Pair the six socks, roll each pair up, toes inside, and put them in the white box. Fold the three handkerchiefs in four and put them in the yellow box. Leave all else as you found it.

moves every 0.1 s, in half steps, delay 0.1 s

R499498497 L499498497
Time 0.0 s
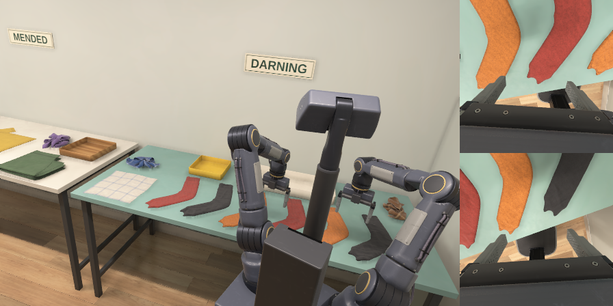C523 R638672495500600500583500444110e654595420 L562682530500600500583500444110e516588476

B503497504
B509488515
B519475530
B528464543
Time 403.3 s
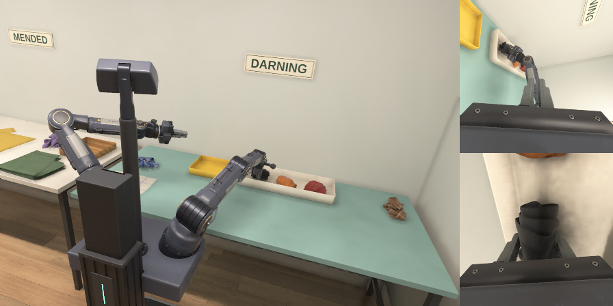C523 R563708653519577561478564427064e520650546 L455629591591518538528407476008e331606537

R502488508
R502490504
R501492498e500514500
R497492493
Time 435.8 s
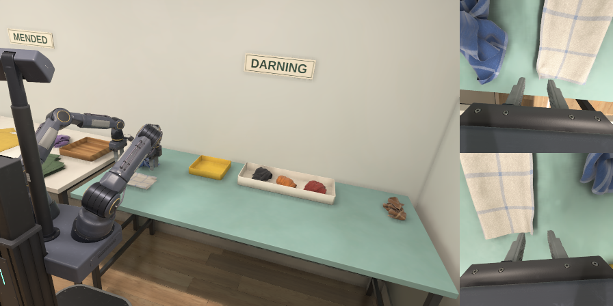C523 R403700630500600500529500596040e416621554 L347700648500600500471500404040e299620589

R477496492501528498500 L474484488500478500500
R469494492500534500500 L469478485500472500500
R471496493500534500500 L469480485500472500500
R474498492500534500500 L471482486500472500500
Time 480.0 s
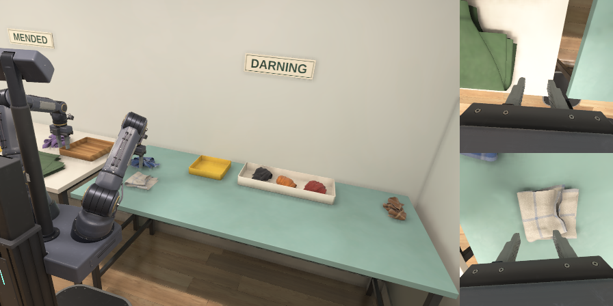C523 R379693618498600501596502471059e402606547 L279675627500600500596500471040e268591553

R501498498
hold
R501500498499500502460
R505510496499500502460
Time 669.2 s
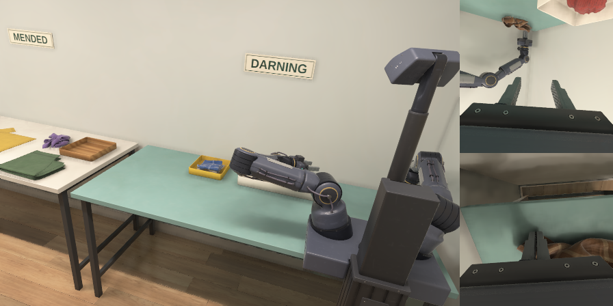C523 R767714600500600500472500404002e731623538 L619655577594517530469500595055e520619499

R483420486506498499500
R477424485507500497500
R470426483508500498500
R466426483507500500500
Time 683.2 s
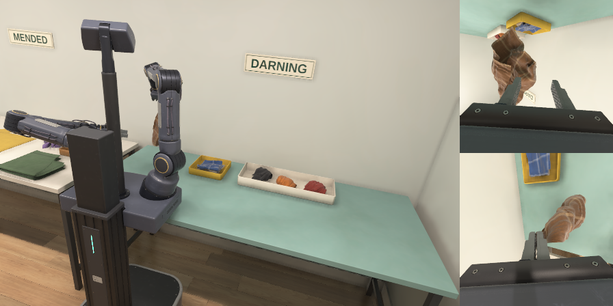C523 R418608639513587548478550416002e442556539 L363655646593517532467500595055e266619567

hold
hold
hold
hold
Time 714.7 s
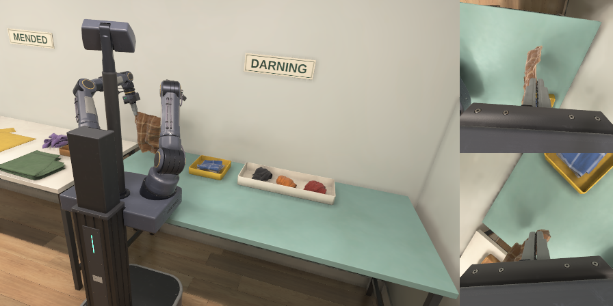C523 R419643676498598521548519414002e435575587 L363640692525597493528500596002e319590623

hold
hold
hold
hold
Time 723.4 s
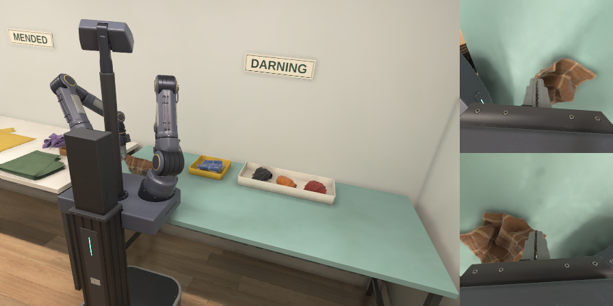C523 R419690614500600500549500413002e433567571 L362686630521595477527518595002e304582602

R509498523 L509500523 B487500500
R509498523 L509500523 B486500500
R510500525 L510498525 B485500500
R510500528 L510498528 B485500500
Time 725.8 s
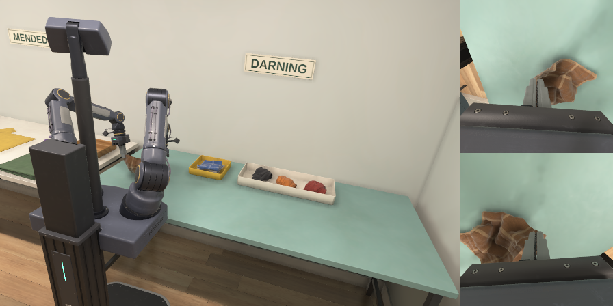C523 R419689613500600500549500413002e427579555 L361687629521595477527517595002e303597590

R503500499
hold
L501498498
hold
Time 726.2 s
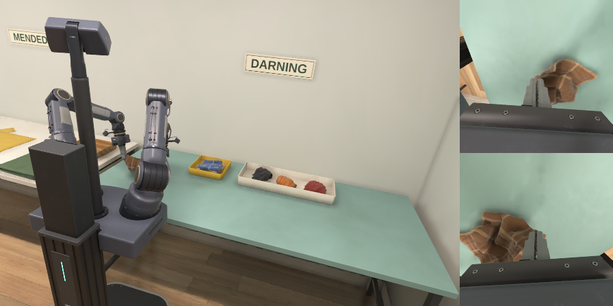C523 R419690613500600500549500413002e427579555 L362687629520595477527518595002e303597589

hold
R497500486503500499500 L497504486508500498500
R493502474508500498500 L494512477518500495500
R490502467511500498500 L493514471523500494500
R492504468511500498500 L493514471523500494500
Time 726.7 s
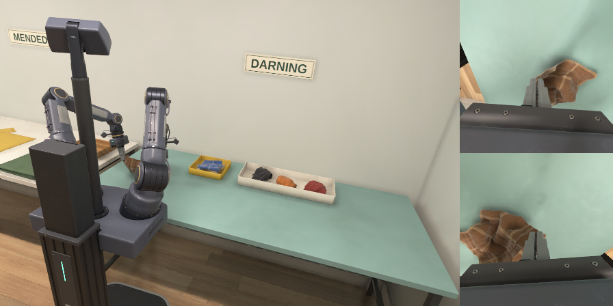C523 R418690610501600504549503413002e427577553 L361688627523596484527509596002e301595587

R494506472509500497500 L493516474520500494500
R493508471509500497500 L492518476520500494500
R493508471508500498500 L492518476520500494500
R494510472508500498500 L495518475520500494500
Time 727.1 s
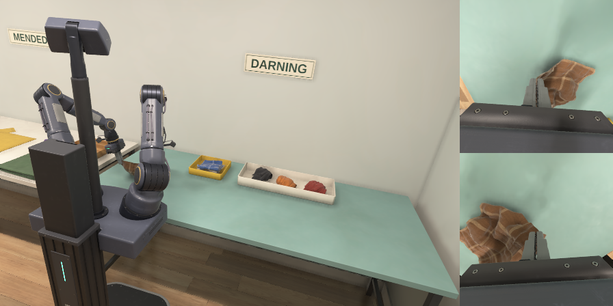C523 R416692604503599511549508413002e423574548 L359692622527596499527494596002e297590580

R494512472512500496500 L495518475520500494500
R493514474515500495500 L495518475518500495500
R493518474515500495500 L492520476515500495500
R495522475515500495500 L495522475514500497500
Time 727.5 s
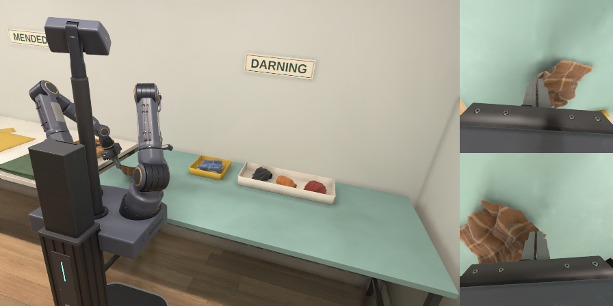C523 R414695599506598519549514414002e418572545 L357697617530594512526480594002e296586575

R495522478515500495500 L495520478514500497500
R495522478514500497500 L495520478514500497500
R496518481511500498500 L496516481514500497500
R498514484511500498500 L499514483511502498500
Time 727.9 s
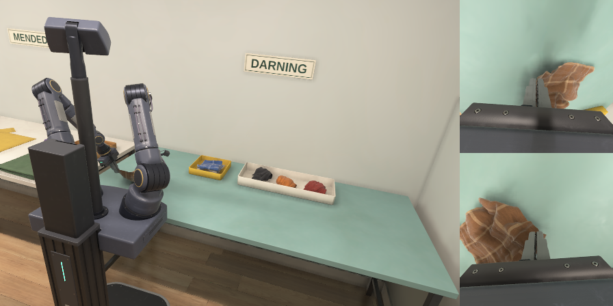C523 R413700595508595529549521416002e409573542 L356701612533592521526470592002e300583575

R499512487509500497500 L501512484507502497500
R497514486509500497500 L499514483507500497500
R495520482511500498500 L498516482511500498500
R497524479514500497500 L495518482516500498500
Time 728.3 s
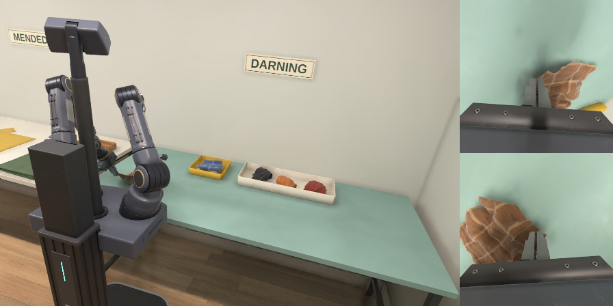C523 R412703592510593536550526417002e401576541 L356704609535590526526464590002e313578577

R495524478514500497500 L490522482516498498500
R493524478514500497500 L490524482514498497500
R494524480513500494500 L493526481515500495500
R498522482512500496500 L495522485512500496500
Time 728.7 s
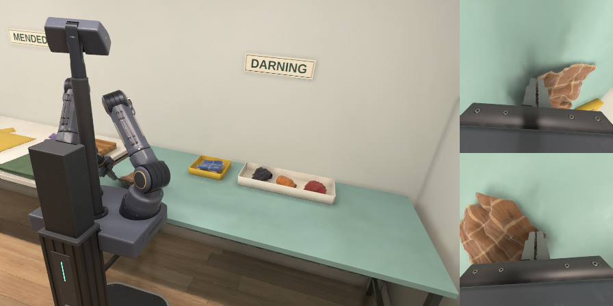C523 R411708588512589544550533420002e389582539 L354709606537586536524454585002e329580583

L498512489
L501502496503500499500
hold
hold
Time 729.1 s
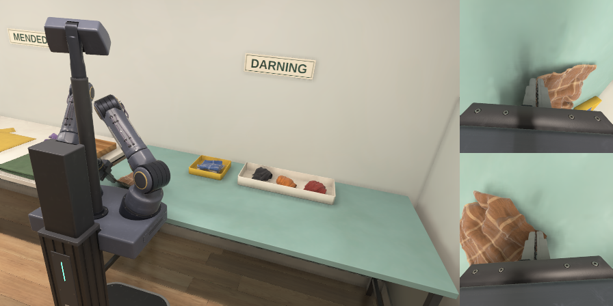C523 R411710587514587548551536422002e381587537 L354712604538584540524450583002e332585589

hold
R501500498500488493500
R502498497500478486500
R501498496499472483500
R501498496499474483500
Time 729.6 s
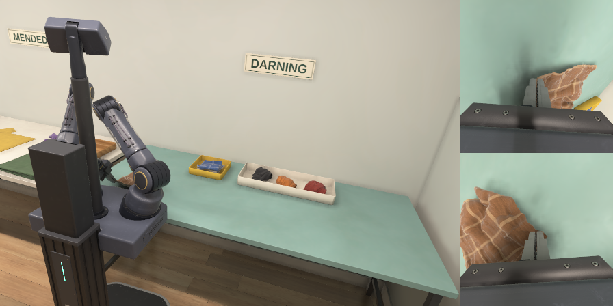C523 R411710587514586549559532426002e380588536 L354712604538584539524450583002e332585589

R502498497498474482500
R501498496498472482500
R501498496499472483500
R502500497499474483500
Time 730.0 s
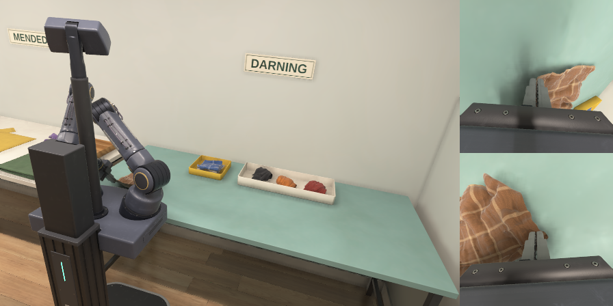C523 R411710586515585551575523439002e375590533 L354712604538584539524450583002e332585589

R502498497498474484500
R501498496498474484500e479516484
R502498497498472482500
R502498497499474483500
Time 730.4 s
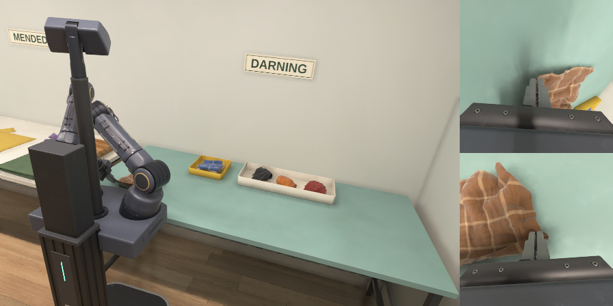C523 R411710586515584553588513454002e371593530 L354712604538584539524450583002e332585589

R501500496500472488500
R501500496504470493500
R501500496505468496500
R501500496505468496500 L499500497
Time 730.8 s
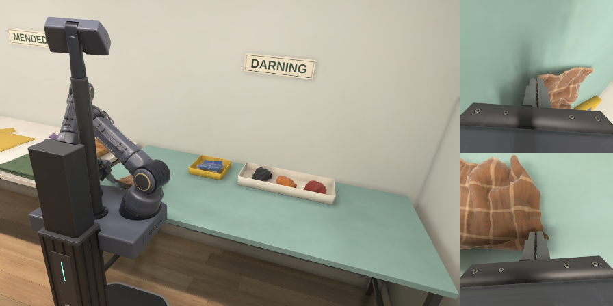C523 R410710586511582556596505474002e367597528 L354712604538584539524450583002e332585589

R502500494504468498500e488528511
R502500494504470498500 L499500497
R503502495507470497500 L499500497
R504502493507470497500 L499500497
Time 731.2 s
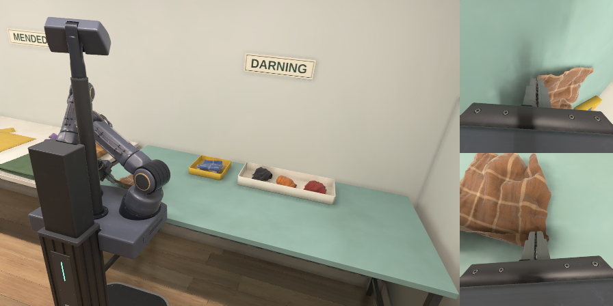C523 R410710585499580560600503496002e365603529 L354712604539584539524450583002e332585589

R504502493504468498500 L498500496
R505504492504468498500 L498500496
R505504492505468496500 L498502496
R504504493505472496500e500540526 Le511504502
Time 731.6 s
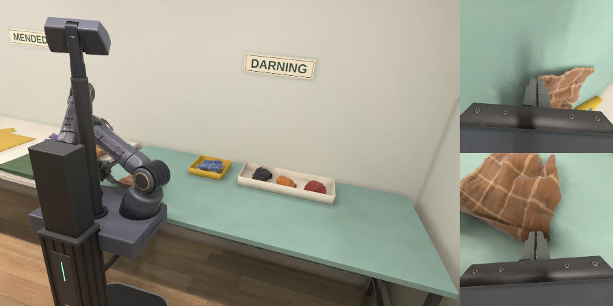C523 R410711585487578561598502519002e364610535 L354712604539584539524450583002e332586590

R504502493504482498500e501530517 L498500496
Re502514508
hold
hold
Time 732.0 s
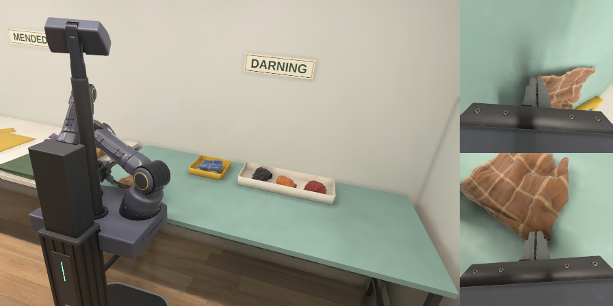C523 R410711584479576561594500533002e364615538 L354713603539583539524450583002e333586590

Le493498500
Le477498499
Le466498497
R503500495 L497498498e466500497
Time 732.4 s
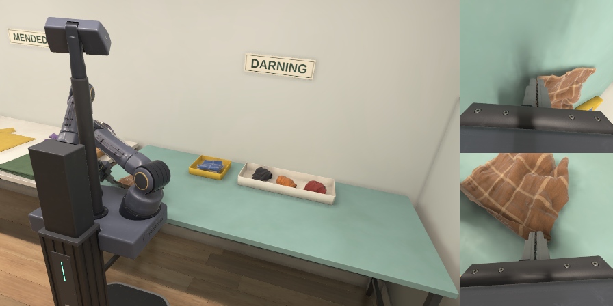C523 R410711584479576561594500533002e364615539 L354713603539584539524450583002e332586590

R502502489 L497500493e474502500
R502504487498500499500 L496502488e484504502
R501506484 L496502488e492506505
R501506484 L496502488
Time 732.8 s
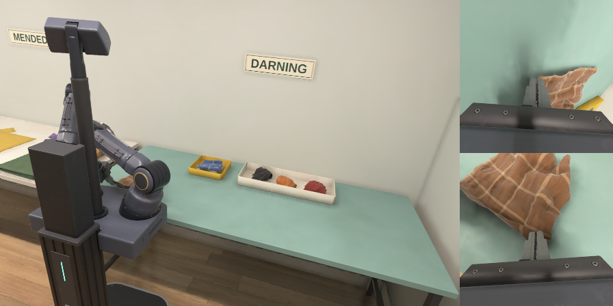C523 R409712582479577561594500533002e364616538 L354713602539584539524450583002e326587590

R501506484 L494502487
R502504487 L495502490
L497500493
R503500495
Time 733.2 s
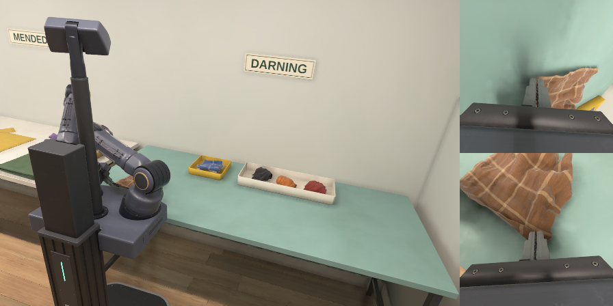C523 R409713580479577561594500533002e363617537 L353714600539583539524450583002e326588591

R505500496
hold
R505498496500502500534 L497496501502498501526
L499496504
R504498498 L500494507
R504496498 L502494508
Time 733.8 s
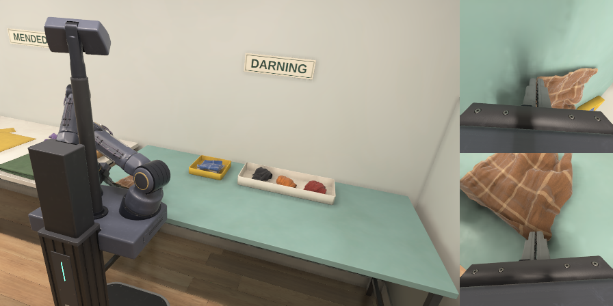C523 R409713580479576561594500533002e363617537 L353714600538583540524450583002e326588591

L500492507
R501494498 L504492505
L504494505
hold
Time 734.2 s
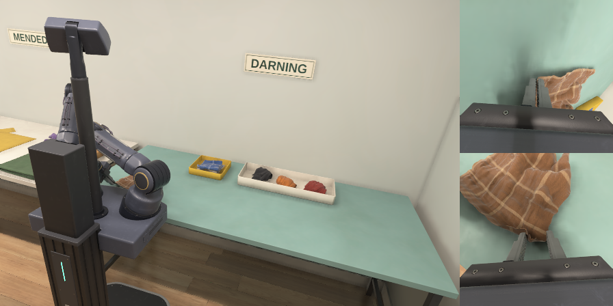C523 R409713580479577561594500533036e363616537 L353713602538583540523450583010e326587590

hold
hold
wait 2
R505480484e498488489 L493478486498502499510
R506472480 L485460476
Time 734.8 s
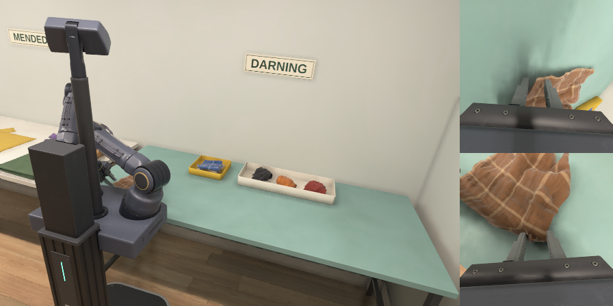C523 R409712580479577561595500533036e363616537 L353713602538583540523449583028e326586589

L485464478
R501496496500498500500
hold
hold
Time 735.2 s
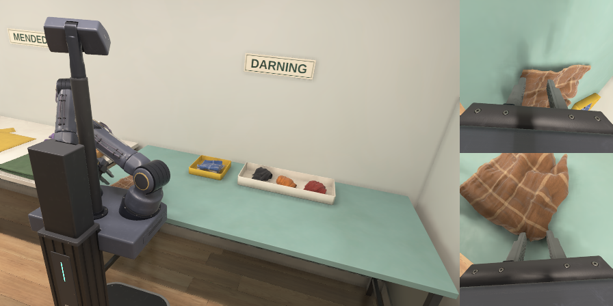C523 R409709577479577561594500533036e363613535 L351707599539583539524450583038e321580583

hold
hold
R508476503489500498500 L501478506494500501500
R514452507478500493500 L500458514488500504500
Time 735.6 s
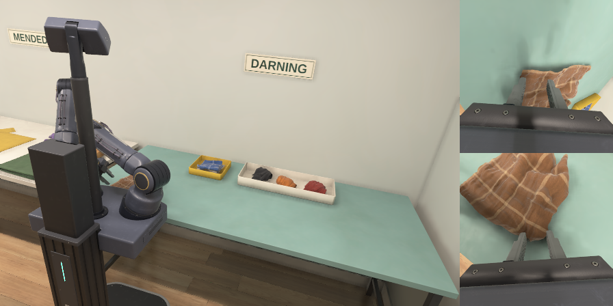C523 R410709577479577560594500533036e363613535 L351707599539584538524451584038e321581583

R520442513475498491500e561374476 L502450523485500505500
R522452517476496489500e561400480 L504462524485500505500
R520468520482494491500 L504478524487500506500
R515480517489492491500 L502488523491500506500
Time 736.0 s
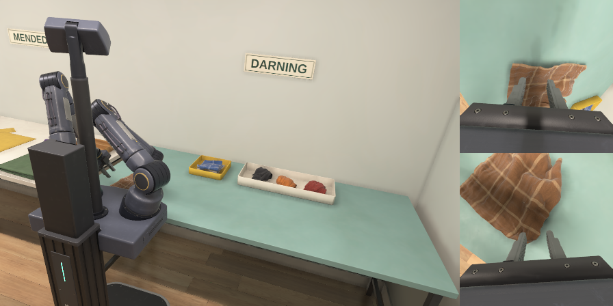C523 R413698581483587546594500535036e374592532 L351698604536588530525460588038e312573570

R513488513491492492500 L503490521493500503500e412540488
R511488509493492493500 L505488518494500501500e426538492
R511486512493490493500 L507486519494500501500
R518482524489486491500 L514486533491500503500
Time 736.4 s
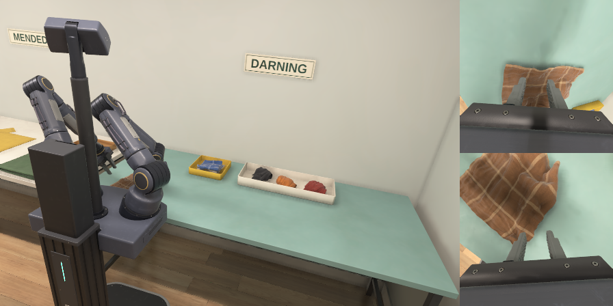C523 R416695584486591539591497541036e380585532 L351697609534591525526466590038e296579567

R526478536486484488500 L523486546485500505500
R530478546483480486500e512506525 L530488553482500505500
R531480544483478486500e502520530 L531492551482500505500
R529482543484476487500 L532496550486500510500
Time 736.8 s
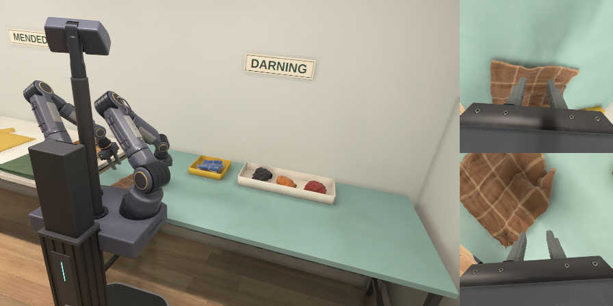C523 R421691593489596528585494553036e384583535 L356694618531594515527476593038e292586572

R524484540488474490500 L530498546491498513500
R521486540489472491500 L531498547493498517500
R519488544488470492500 L532500550495498518500
R518488545488470492500 L533502548495498518500e550528552
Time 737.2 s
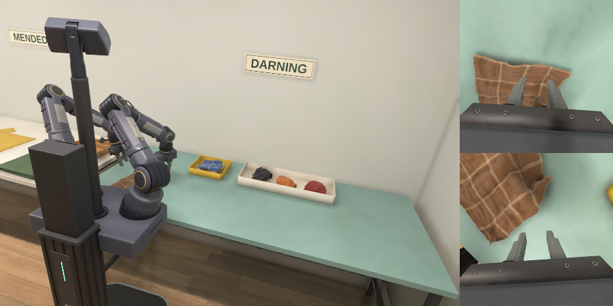C523 R426688602493598517573494568036e385587542 L362694629521597508528486595038e299591583

R517488547488470492500 L536502550493498517500
R516490549489472491500 L536504550493498517500
R516492549488474492500 L536504550495500516500
R516492549488474492500 L539506550495500516500
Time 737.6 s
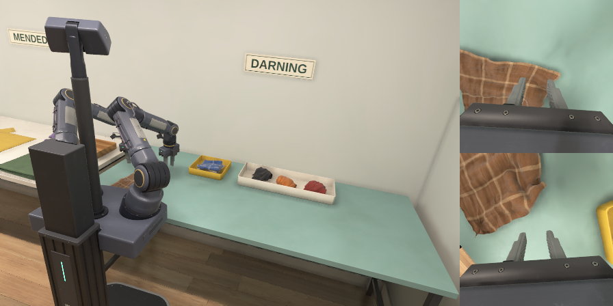C523 R429686612496600507556497582036e389592550 L369695640509600503528495596038e310597593

R515494546490476493500 L539506547495498516500
R511496531493484496500 L528504530
R505498510498494499500 L511500509499500504500
hold
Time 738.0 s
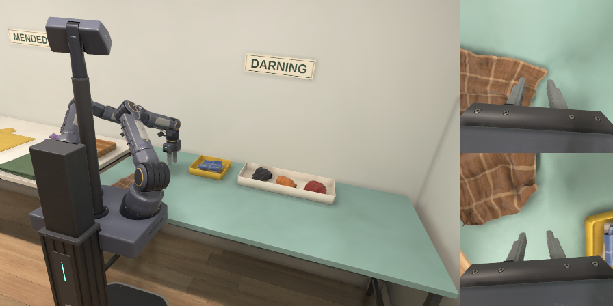C523 R432685621500600499544501590036e393598558 L376697648500600500528500596038e323604600

L501498496
hold
L504516498500506500500
L506534494501514498500e500526512
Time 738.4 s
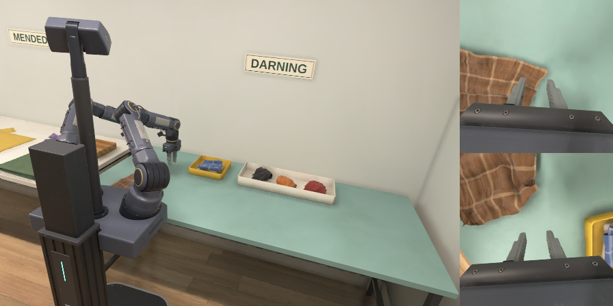C523 R431685620500600500544500590036e393598558 L376697648500600500528500596038e323604600

L504546493503520499500e498532513
L504546493503522499500
L504546493500522500500
L503548495500520500500
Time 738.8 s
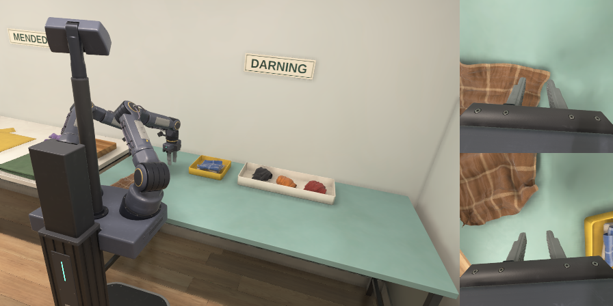C523 R431685620500600500544500590036e393598558 L377706647500600501542499591038e323609603

L502546497502512501500
L502544497
L501528498
L501510498
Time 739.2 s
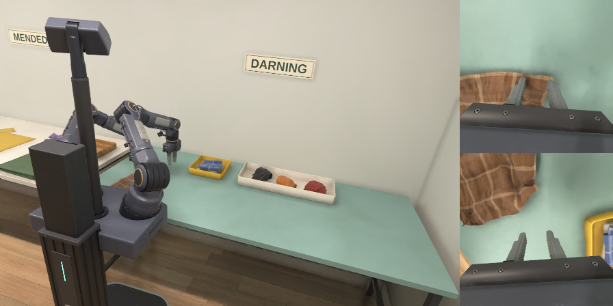C523 R431685620500600500544500590036e393598558 L377716647500600501548500588038e325615605

hold
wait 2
L501500498
L499502497
L499502497
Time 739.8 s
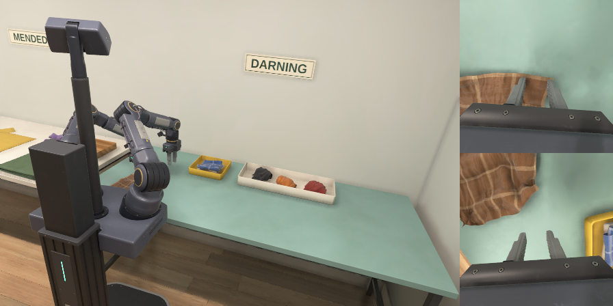C523 R431685620500600500544500590036e393598558 L377717647500600501548499588038e325616605

L501502498
hold
L502502497
hold
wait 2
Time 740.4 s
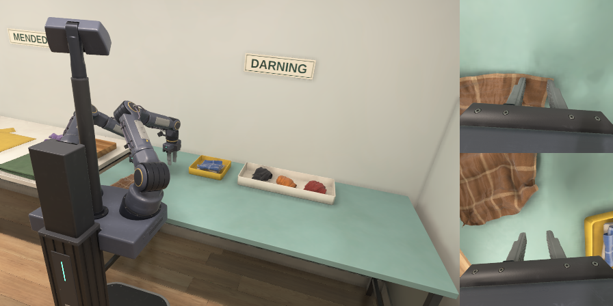C523 R431685620500600500544500590036e393598558 L377718647500600501548500588038e325616605

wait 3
L501504498
hold
hold
L499504497498500499497
L501502496500500500508
L500502493
L498504492500500500500
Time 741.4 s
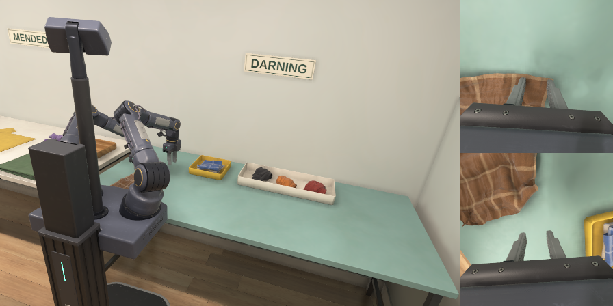C523 R431685620500600500544500590036e393598558 L377718647500600500548500588035e325616605

L498504492500500500497
L497502493
L497502493
L497504493500500500508
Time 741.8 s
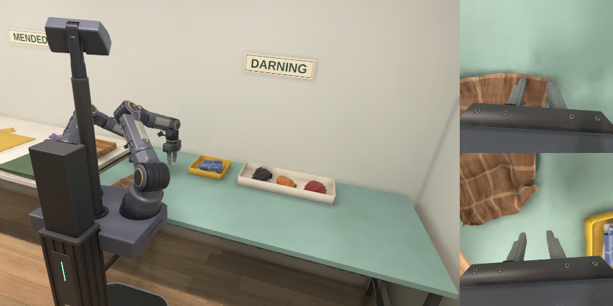C523 R431685620500600500544500590036e393598558 L376718646500600501548500588036e325615605

L497504493
L497502493500500500497
L497502491
hold
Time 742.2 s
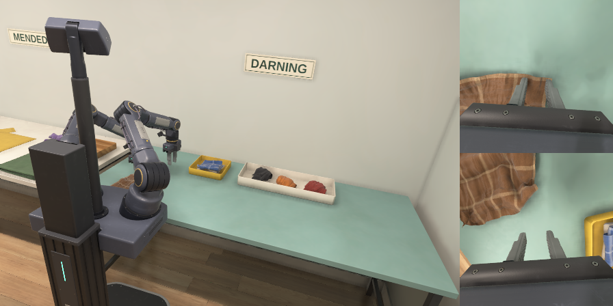C523 R431685620500600500544500590036e393598558 L376718645500600501548500588032e325615605

L497504493500500500497
L497504493
L497502493500500500497
L495502492
